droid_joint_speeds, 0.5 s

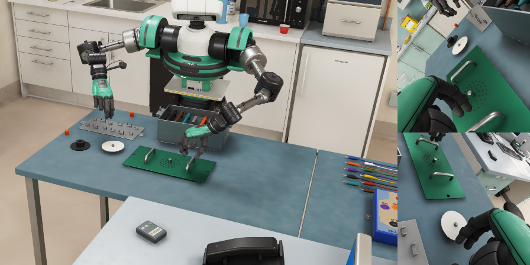R joints 51 66 -38 115 76 -64 0, 504 -214 953, 5 2 -100, 77 64 5, 28, tips 15 25 125, 24 68 126, 6 69 125, -10 40 66, -21 39 60. L joints 81 38 -68 59 114 -74 -81, 619 177 915, 14 -13 -98, 2 99 -12, 27, tips 14 -26 125, 24 -68 126, 6 -68 126, -10 -40 66, -22 -39 60. Torso joints 236. Base. Camera 2049 599 1750, -86 -24 -45, -30 95 6

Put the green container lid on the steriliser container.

[0.27, -0.69, -0.22, -0.53, 0.04, -0.10, -0.71, 0.71, 0.000, 0.000, 0.000, 0.000, 0.000, 0.000, 0.000, 0.000, 0.000, 0.000, 0.000, 0.000, 0.000, 0.000, 0.000, 0.00, 0.00, 0.00, -0.01, 0.00, 0.00, 0.00, 0.72, 0.000, 0.000, 0.000, 0.000, 0.000, 0.000, 0.000, 0.000, 0.000, 0.000, 0.000, 0.000, 0.000, 0.000, 0.000, 0.000, 0.000, 0.000, 0.000]
